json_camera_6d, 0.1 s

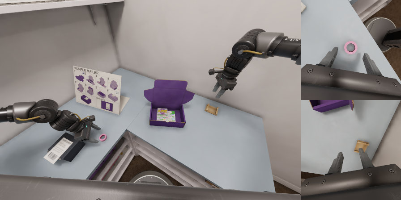R 403 -42 610, 0 67 74, 8 -74 67, 44. L -327 214 615, 34 58 74, 18 73 -66, 72. Base. Head 3 48. Camera 661, 0 -67 -74
{"right": {"position": [0.403, -0.042, 0.610], "rotation": [-0.997, -0.058, 0.054, 0.079, -0.742, 0.665], "gripper": 0.044}, "left": {"position": [-0.327, 0.214, 0.615], "rotation": [0.923, -0.358, -0.141, 0.184, 0.731, -0.657], "gripper": 0.072}, "base": [0.000, 0.000, 0.000], "head": [0.052, 0.838]}

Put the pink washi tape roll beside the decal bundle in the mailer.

{"right": {"position": [0.404, -0.042, 0.612], "rotation": [-0.997, -0.059, 0.053, 0.079, -0.741, 0.666], "gripper": 0.044}, "left": {"position": [-0.322, 0.221, 0.624], "rotation": [0.925, -0.355, -0.140, 0.182, 0.733, -0.655], "gripper": 0.072}, "base": [0.000, 0.000, 0.001], "head": [0.052, 0.838]}
